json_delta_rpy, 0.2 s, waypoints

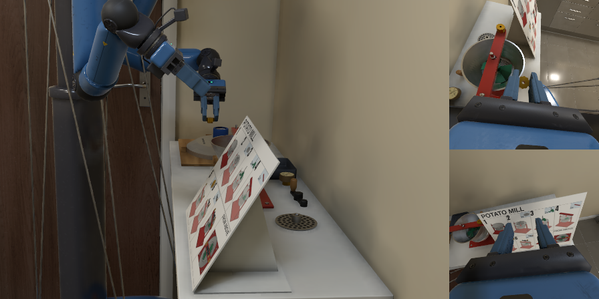R 410 -313 364, 70 32 -64, 42 -91 0, 47. L 285 67 222, 32 -69 -64, -91 -42 0, 23. Base. Camera 851 -1396 537, -32 91 -26, 94 34 4

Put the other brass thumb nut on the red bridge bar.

{"right": {"position": {"x": 1.0, "y": -1.0, "z": -0.7}, "rotation": {"roll": 0.0, "pitch": 0.1, "yaw": 0.0}}, "left": {"position": {"x": 0.9, "y": -0.9, "z": -0.1}, "grip": 0.00}}
